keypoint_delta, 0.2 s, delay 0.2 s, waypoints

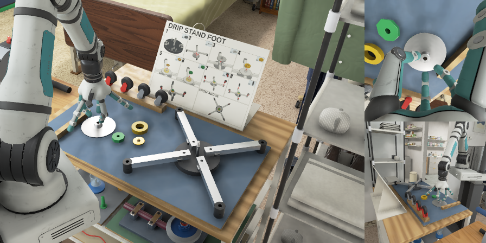R -252 842 1077, 0 100 0, -59 0 80, 42, tips 0 -29 146, 113 -36 129, 17 23 146, -17 24 146, -111 -36 131. Base. Camera 908, 3 62 78, 100 -5 0

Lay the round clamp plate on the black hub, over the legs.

R499520500498501504505501498t500500500i500500500m499500500r500500500l498499498 B500500500
